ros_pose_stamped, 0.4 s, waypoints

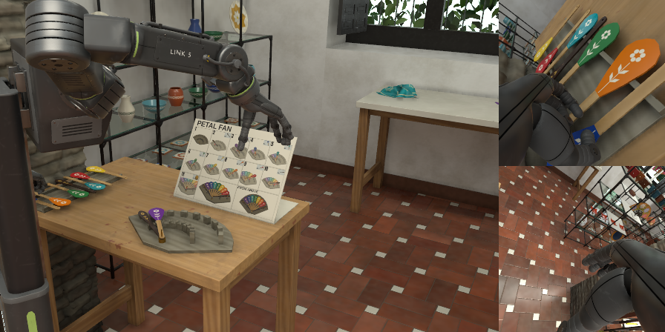R 335 -450 1300, 0 0 -100, 100 0 0, 81, tips 13 -10 103, 18 89 104, 3 90 105, -11 90 102, -24 88 86. L 25 497 876, -3 6 -100, -89 -45 0, 10, tips 15 -23 90, 14 -55 92, 6 -36 62, -9 -34 56, -18 -33 49. Base. Camera -235 -1300 1639, 50 79 -36, 85 -53 2
right_pose: {position: {x: 0.3349, y: -0.4500, z: 1.2998}, orientation: {x: -0.707, y: -0.707, z: 0.000, w: 0.001}}
right_gripper: {position: 0.0806}
right_thumb: {thumb_x: 0.0125, thumb_y: -0.0104, thumb_z: 0.1033}
right_index: {index_x: 0.0178, index_y: 0.0890, index_z: 0.1043}
right_middle: {middle_x: 0.0033, middle_y: 0.0896, middle_z: 0.1053}
right_ring: {ring_x: -0.0106, ring_y: 0.0899, ring_z: 0.1022}
right_little: {little_x: -0.0237, little_y: 0.0878, little_z: 0.0858}
left_pose: {position: {x: 0.0245, y: 0.4966, z: 0.8761}, orientation: {x: -0.852, y: 0.522, z: 0.030, w: 0.018}}
left_gripper: {position: 0.0097}
left_thumb: {thumb_x: 0.0148, thumb_y: -0.0234, thumb_z: 0.0905}
left_index: {index_x: 0.0144, index_y: -0.0552, index_z: 0.0920}
left_middle: {middle_x: 0.0055, middle_y: -0.0361, middle_z: 0.0623}
left_ring: {ring_x: -0.0086, ring_y: -0.0339, ring_z: 0.0556}
left_little: {little_x: -0.0178, little_y: -0.0333, little_z: 0.0495}
base: {forward: 0.0000, left: 0.0000, turn_left: 0.000}

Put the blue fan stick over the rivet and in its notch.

right_pose: {position: {x: 0.3349, y: -0.4499, z: 1.2998}, orientation: {x: -0.707, y: -0.707, z: 0.000, w: 0.002}}
left_pose: {position: {x: 0.0270, y: 0.4920, z: 0.8651}, orientation: {x: -0.852, y: 0.521, z: 0.035, w: 0.027}}
left_thumb: {thumb_x: 0.0149, thumb_y: -0.0234, thumb_z: 0.0905}
left_index: {index_x: 0.0144, index_y: -0.0552, index_z: 0.0919}
left_middle: {middle_x: 0.0055, middle_y: -0.0363, middle_z: 0.0617}
left_ring: {ring_x: -0.0086, ring_y: -0.0340, ring_z: 0.0550}
left_little: {little_x: -0.0175, little_y: -0.0333, little_z: 0.0496}
